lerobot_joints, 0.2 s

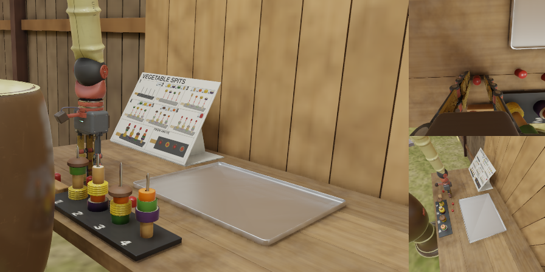R joints -26 21 57 91 0 11 26, 423 190 24, 0 0 -100, -1 -100 0, 37. Torso joints 377. Base. Camera -137 -728 372, 72 66 -21, 69 -73 5
{"j1.pos": -25.7, "j2.pos": 21.5, "j3.pos": 56.7, "j4.pos": 90.6, "j5.pos": 0.4, "j6.pos": 10.9, "j7.pos": 26.0, "grip.pos": 28, "t1.pos": 377.1, "forward.pos": 0.0, "left.pos": 0.0, "turn_left.pos": 0.0}

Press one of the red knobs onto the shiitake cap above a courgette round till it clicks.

{"j1.pos": -25.9, "j2.pos": 21.4, "j3.pos": 56.8, "j4.pos": 90.6, "j5.pos": -0.2, "j6.pos": 10.7, "j7.pos": 26.7, "grip.pos": 9, "t1.pos": 377.1, "forward.pos": 0.2, "left.pos": 0.0, "turn_left.pos": 0.0}
